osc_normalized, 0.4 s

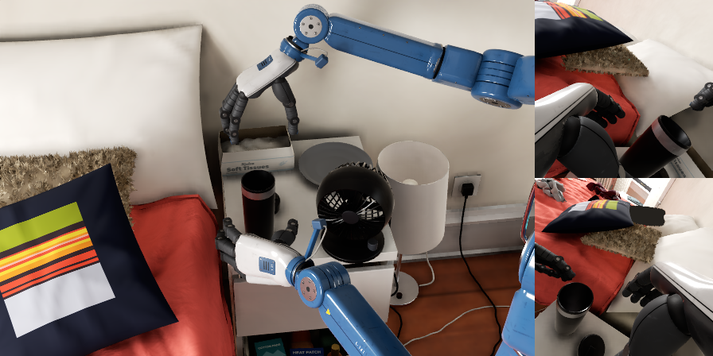R 882 -119 795, -10 9 -99, 65 76 0, 120, tips 21 -4 177, 30 137 178, 6 137 178, -18 138 173, -40 138 150. L 767 39 675, 60 -72 -34, -77 -64 0, 125, tips 21 7 177, 30 -140 178, 6 -140 178, -18 -141 173, -40 -140 149. Camera -34 982 1863, 49 -59 -65, -78 -63 -1

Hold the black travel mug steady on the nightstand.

[0.000, 0.000, 0.000, 0.000, 0.000, 0.000, -0.76, 0.000, 0.000, 0.000, 0.000, 0.000, 0.000, 0.000, 0.000, 0.000, 0.000, 0.000, 0.000, 0.000, 0.000, 0.000, 0.038, -0.036, -0.014, 0.000, 0.000, 0.000, -0.66, -0.002, -0.042, 0.002, 0.000, 0.045, 0.000, 0.000, 0.042, 0.000, 0.000, 0.042, 0.000, 0.006, 0.022, 0.011]
